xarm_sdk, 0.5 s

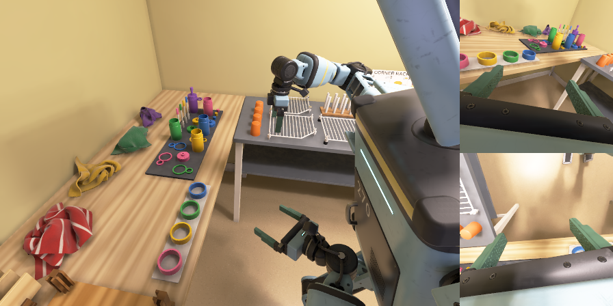R 297 -464 261, 0 0 -100, -11 99 0, 110. L 298 -82 140, 78 -60 -17, -61 -79 0, 110. Base. Camera 361 348 718, 12 -78 -61, -99 -15 1
right.set_servo_cartesian([297.1, -463.6, 261.1, -179.8, 0.0, -173.7])
right.set_gripper_position(850)
left.set_servo_cartesian([297.8, -82.3, 140.0, -179.1, -80.1, -38.4])
left.set_gripper_position(850)
base.move(0.0, 0.0, 0.0)

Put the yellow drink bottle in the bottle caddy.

right.set_servo_cartesian([298.1, -465.1, 259.9, -179.9, 0.0, -173.7])
left.set_servo_cartesian([298.6, -83.1, 139.7, -179.0, -80.0, -38.5])
base.move(25.8, -59.7, 5.5)
